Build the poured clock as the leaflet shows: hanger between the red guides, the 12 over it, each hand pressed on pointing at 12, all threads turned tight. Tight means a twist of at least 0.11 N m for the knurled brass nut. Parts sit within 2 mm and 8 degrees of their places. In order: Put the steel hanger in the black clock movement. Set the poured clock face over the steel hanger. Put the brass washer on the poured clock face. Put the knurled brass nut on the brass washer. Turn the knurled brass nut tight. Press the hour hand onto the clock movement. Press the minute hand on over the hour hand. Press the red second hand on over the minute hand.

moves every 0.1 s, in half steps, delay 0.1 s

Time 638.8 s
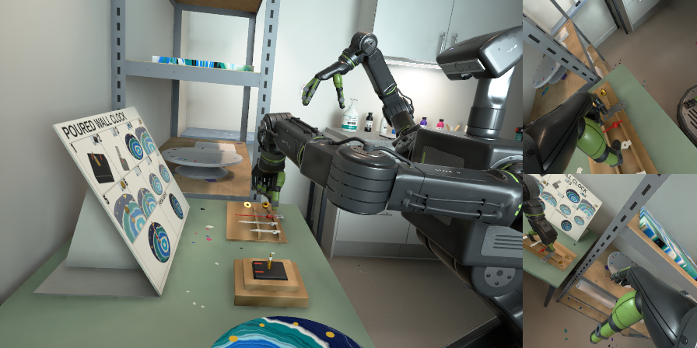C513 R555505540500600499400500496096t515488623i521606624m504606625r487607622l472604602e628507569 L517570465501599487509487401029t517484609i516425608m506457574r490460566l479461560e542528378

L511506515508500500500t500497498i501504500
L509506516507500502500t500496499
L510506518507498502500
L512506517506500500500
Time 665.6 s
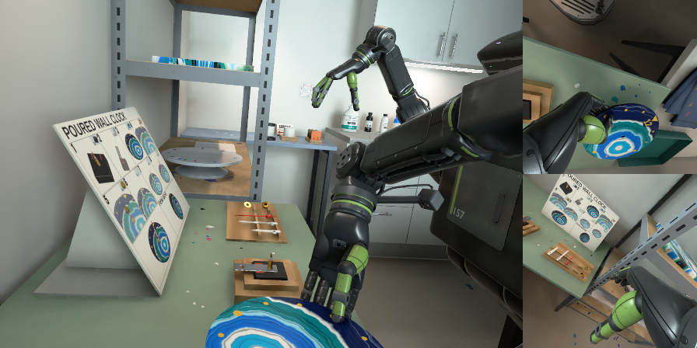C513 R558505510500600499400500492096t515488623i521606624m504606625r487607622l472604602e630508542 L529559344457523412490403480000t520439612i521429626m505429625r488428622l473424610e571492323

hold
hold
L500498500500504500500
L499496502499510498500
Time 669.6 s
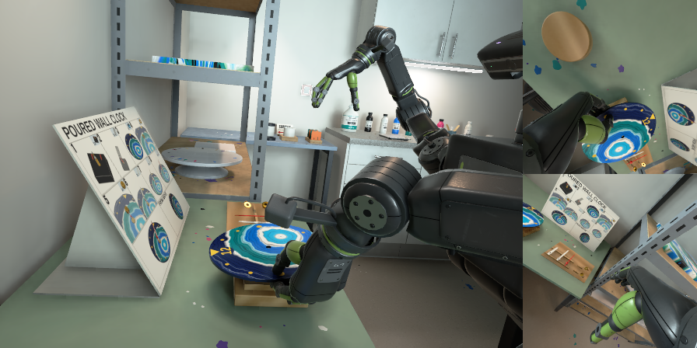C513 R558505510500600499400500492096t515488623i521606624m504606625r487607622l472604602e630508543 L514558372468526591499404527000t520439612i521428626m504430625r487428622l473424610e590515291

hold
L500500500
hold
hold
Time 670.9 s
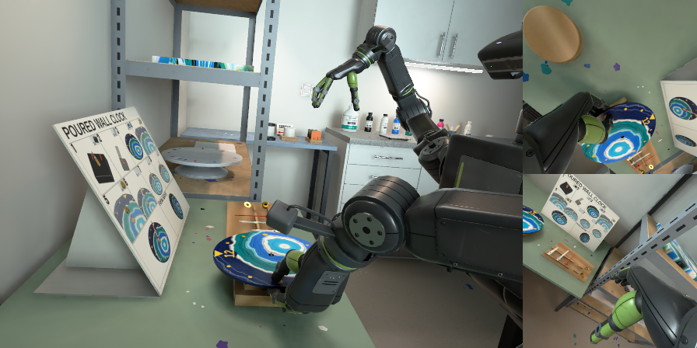C513 R558505510500600499400500492096t515488623i521606624m504606625r487607622l472604602e630508543 L515563373468525591509405529000t520439612i521428627m504430625r487428622l473424610e591517290

L501516498
L501514498
L500508500
L500504500
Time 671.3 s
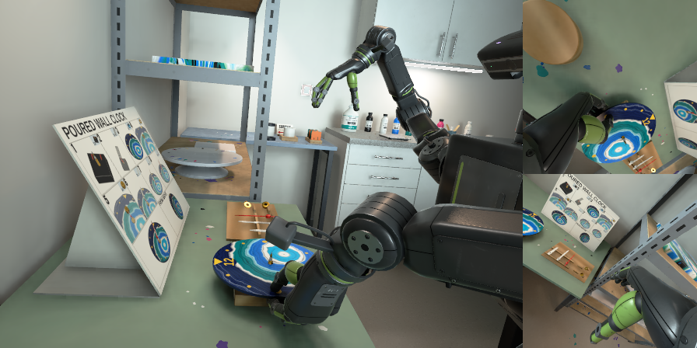C513 R558505510500600499400500492096t515488623i521606624m504606625r487607622l472604602e630508543 L514567373468525591509405529000t520439612i521428627m504430625r487428622l473424610e591518290

hold
hold
hold
Lt496518509i500496499m500495500r501496500l500496500
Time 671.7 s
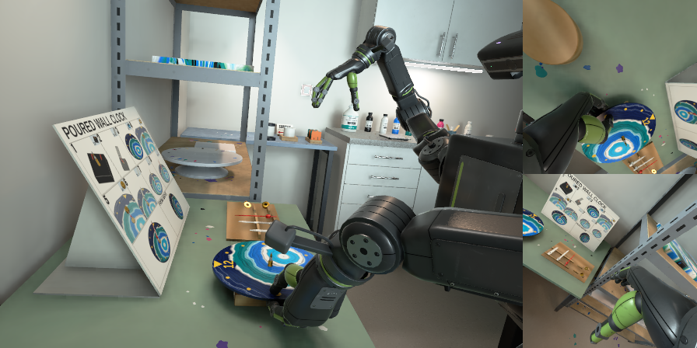C513 R558505510500600499400500492096t515488623i521606624m504606625r487607622l472604602e630508543 L514567373468525591509405529000t520439612i521428627m504430625r487428622l473424610e591518290

Lt500515507
Lt502516507m500495499
Lt500513503i500500499m500498500
Lt497512503i500502500m500500501
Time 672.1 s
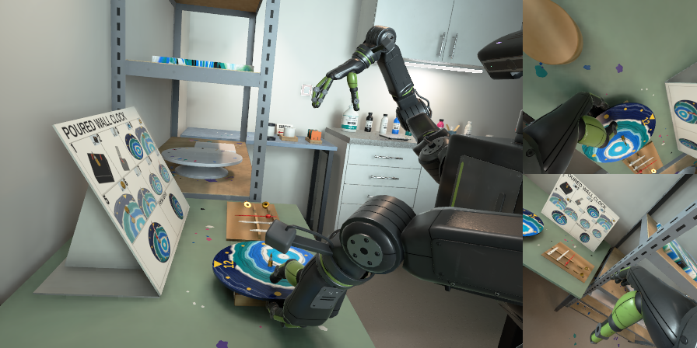C513 R558505510500600499400500492096t515488623i521606624m504606625r487607622l472604602e630508543 L514567373468525592509405529018t521458620i521425625m504425625r488424622l473420610e591518290

Lt496513502i500502500m500501501
Lt497512502i500502500m500501500
Lt498509501
hold
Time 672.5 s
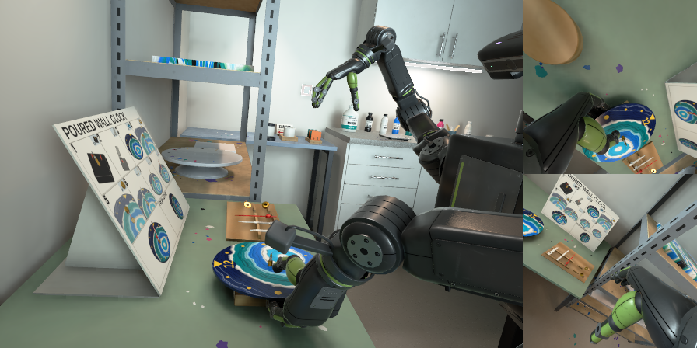C513 R558505510500600499400500492096t515488623i521606624m504606625r487607622l472604602e630508543 L514567373468524592509405529031t516473623i521427625m504426626r488424622l473420610e591518290

hold
L500500494e504492499
L502500487t500501500e506494498
L504498478e514502492
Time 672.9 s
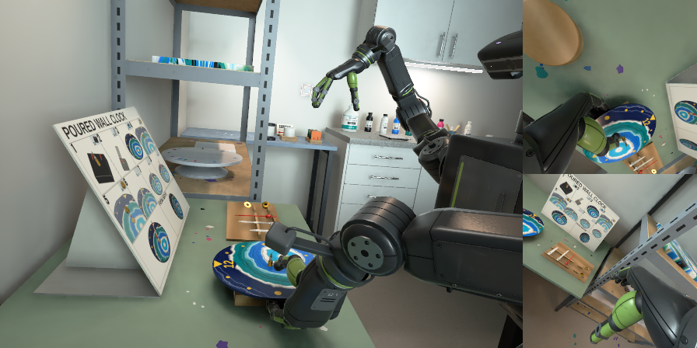C513 R558505510500600499400500492096t515488623i521606624m504606625r487607622l472604602e630508543 L515567372468524592509405529033t516475623i521427625m504426626r488424622l473420610e592518290

L505500469
L504494465
L504486465
L502474472
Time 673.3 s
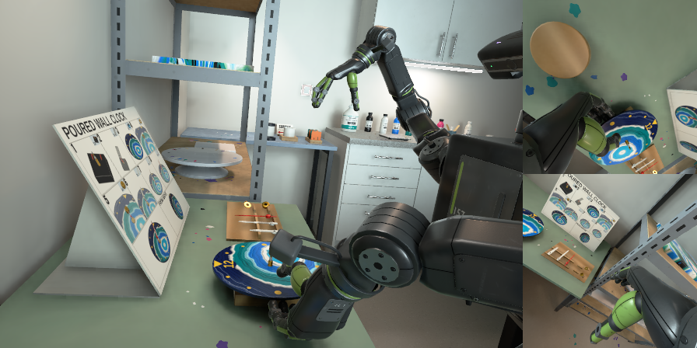C513 R558505510500600499400500492096t515488623i521606624m504606625r487607622l472604602e630508543 L515566365468525591509405529034t516475623i521427625m504426626r488424622l473420610e596519287

L502466480
L502468487t499501501
L500478492t499502501
L499488496
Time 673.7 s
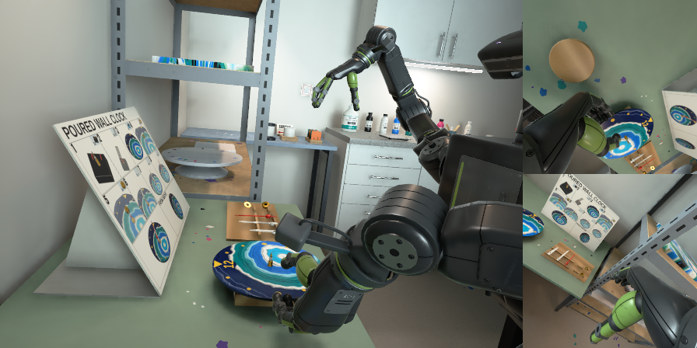C513 R559505510500600499400500492096t515488623i521606624m504606625r487607622l472604602e630508543 L516560362468525591509405529035t515476624i521428625m504426626r488424622l473420610e599518286

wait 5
L500500500
hold
hold
hold
Ri499500500m500493500r500499500
Ri497500500m500467494r500480501l501492504
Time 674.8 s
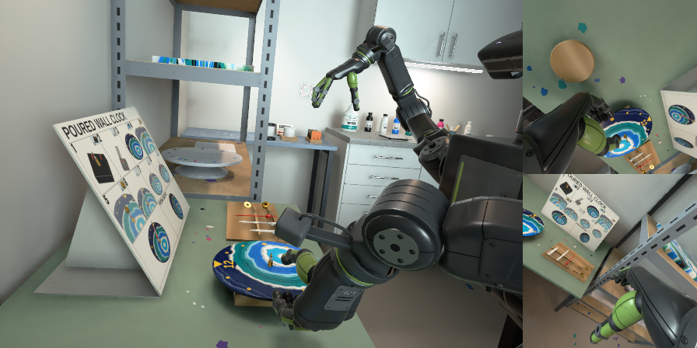C513 R558505510500600499400500492096t515488623i521606624m504606625r487607622l472604602e630508543 L516560362468525591509405529036t515477624i521428625m504426626r488424622l473420610e599518286

Ri495500500m501445473r501448487l503463506
Rm502451457r502439457l507440486
Ri497500500m502475462r502461448l506449460
Rm501493480r502488463l506477456
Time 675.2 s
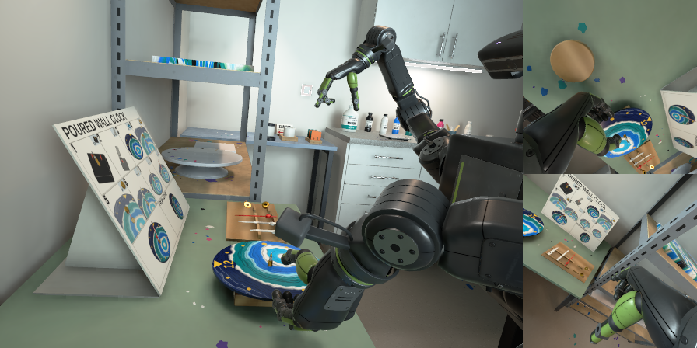C513 R558505510500600499400500492073t515488623i516604624m505546590r489543592l475549598e630508543 L516560362468525591509405529036t515477624i521428625m504426626r488424622l473420610e599518286

Rm500498493r501499489l501497473
Ri500501500m500500495r500500498l500500490
Rr500500498l500501497
R498502501l500500498
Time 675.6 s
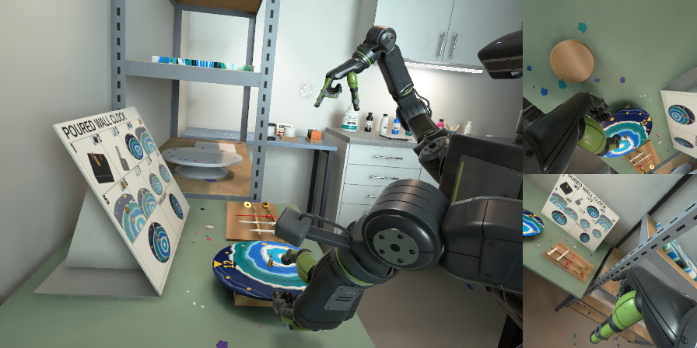C513 R558505510500600499400500492072t515488623i515606624m506544575r490540569l479539561e630508543 L516560362468525591509405529036t515477624i521428625m504426626r488424622l473420610e599518286

R494510502499500498500r500500498l500500499
R489520505498500499500e495514504
R482530510495502497500e494520506
R478540511494500495500e488528508
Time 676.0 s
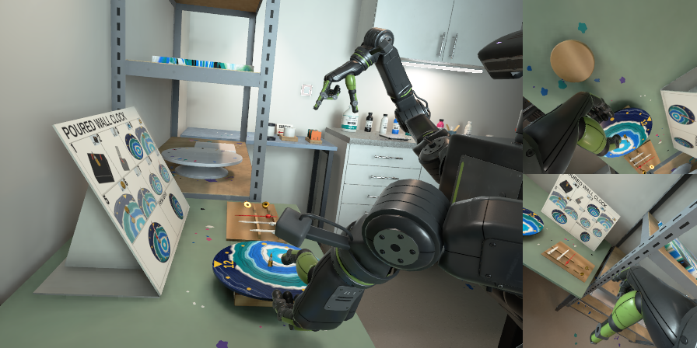C513 R557508511501600498400501492072t515488623i515604624m506544574r490540567l479539560e629511543 L516560362468525591509405529036t515477624i521428625m504426626r488424622l473420610e599518286

R473550508496500493500e482534510
R468560504496498493500e478538509
R461566497496496493500e471540509
R459572488496494493500e467544508
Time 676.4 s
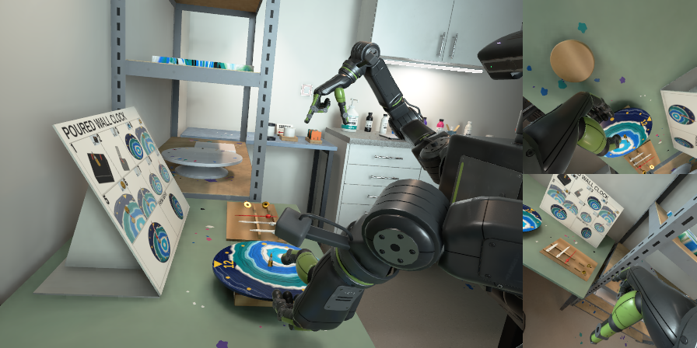C513 R551520513506600494401506492072t515488623i515604624m506544574r490540567l479539560e624519545 L516560362468525591509405529036t515477624i521428625m504426626r488424622l473420610e599518286

R458574479498492492500e462540505
R460574470501488491500e459538504
R461572462502486493500e454532501
R463568455505484494500e453530498
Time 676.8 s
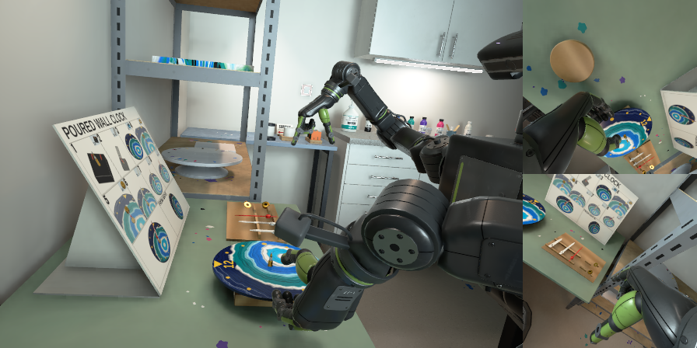C513 R542537508513599494402512484072t515488623i515604624m506544574r490540567l479539560e615527546 L516560362468525591509405529036t515477624i521428625m504426626r488424622l473420610e599518286

R466562452505484494500e452526494
R471556452507484496500e456518493 Le501494502
R475550453507484496500e460512491 Le501498502
R483540457508486498500e460510491
